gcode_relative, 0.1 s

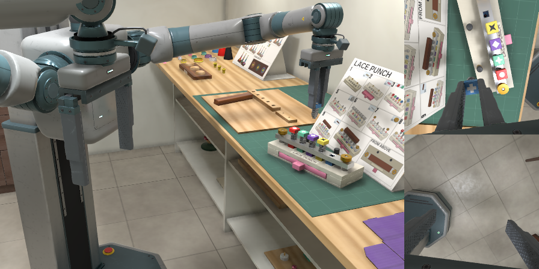R 400 -450 1072, 0 0 -100, 0 -100 0, 128. L 671 276 973, -1 0 -100, -63 -78 1, 23. Base. Camera 774 -987 1382, -32 86 -39, 94 35 0

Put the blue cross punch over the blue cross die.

T2 G91 G1 X10.9 Y-21.0 Z3.7 A0.0 B0.1 C0.5 S0.0
